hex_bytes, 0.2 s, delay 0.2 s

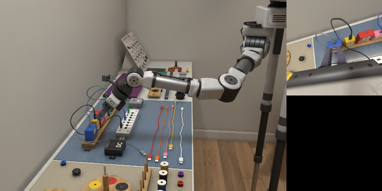R -184 487 1101, -66 74 11, 19 2 98, 17. Base. Camera 1381, -1 34 94, 100 2 0

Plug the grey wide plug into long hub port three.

7377F66F97FC60694BD7F800800800
